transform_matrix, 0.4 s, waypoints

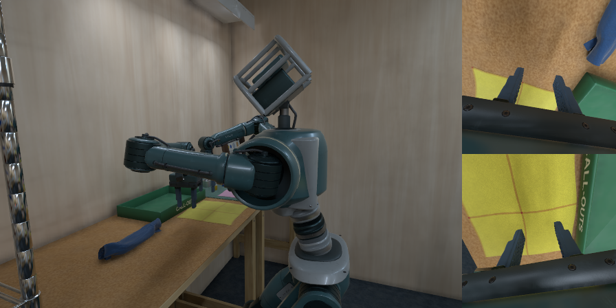R 411 -246 96, 0 4 -100, 100 5 1, 49. L 398 -27 96, 0 -4 -100, 100 5 0, 49. Base. Camera -100 875 434, 33 -93 -14, -94 -33 -2
right matrix: -0.048 0.999 0.003 0.411 0.998 0.048 0.043 -0.246 0.043 0.005 -0.999 0.096; gripper: 0.049
left matrix: -0.048 0.999 -0.001 0.398 0.998 0.048 -0.043 -0.027 -0.043 -0.003 -0.999 0.096; gripper: 0.049
base: 0.000 0.000 0.000

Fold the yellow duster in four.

right matrix: -0.049 0.999 0.004 0.411 0.998 0.048 0.044 -0.245 0.043 0.006 -0.999 0.097
left matrix: -0.048 0.999 0.000 0.398 0.998 0.048 -0.043 -0.027 -0.043 -0.002 -0.999 0.096
base: -0.020 -0.045 -0.095
